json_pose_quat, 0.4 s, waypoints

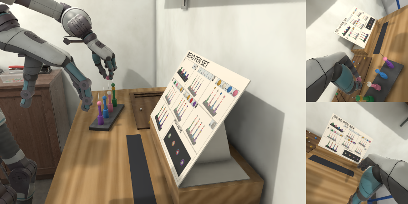R 488 -349 289, 0 0 -100, 100 0 0, 119, tips 21 -14 152, 30 130 154, 6 130 155. L 495 206 203, 11 18 -98, -89 46 -1, 4, tips 21 -40 153, 24 -73 156, 9 -55 81. Base. Camera 720 -845 482, -1 93 -37, 100 1 -1
{"right": {"position": [0.488, -0.349, 0.289], "rotation": [0.000, 0.707, 0.707, -0.001], "gripper": 0.119, "thumb": [0.021, -0.014, 0.152], "index": [0.030, 0.130, 0.154], "middle": [0.006, 0.130, 0.155]}, "left": {"position": [0.495, 0.206, 0.203], "rotation": [0.094, -0.519, 0.848, 0.051], "gripper": 0.004, "thumb": [0.021, -0.040, 0.153], "index": [0.024, -0.073, 0.156], "middle": [0.009, -0.055, 0.081]}, "base": [0.000, 0.000, 0.000]}

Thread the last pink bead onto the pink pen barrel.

{"right": {"position": [0.488, -0.348, 0.289], "rotation": [0.000, 0.707, 0.707, 0.000]}, "left": {"position": [0.494, 0.206, 0.194], "rotation": [0.091, -0.518, 0.849, 0.054], "gripper": 0.000, "thumb": [0.022, -0.044, 0.152], "index": [0.025, -0.068, 0.154], "middle": [0.009, -0.055, 0.083]}}
